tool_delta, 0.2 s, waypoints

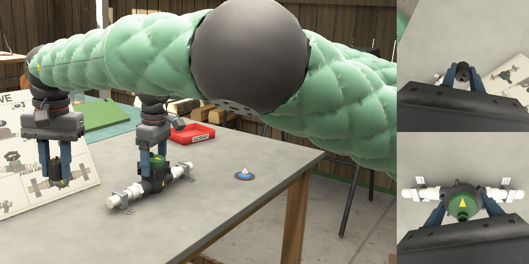R -105 435 1073, 0 100 0, -39 1 -92, 80. L -276 343 806, 0 100 0, -99 0 11, 30. Camera 511, 1 30 95, 100 -3 0

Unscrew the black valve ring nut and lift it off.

R501500500500500449486 L500500500500500500486
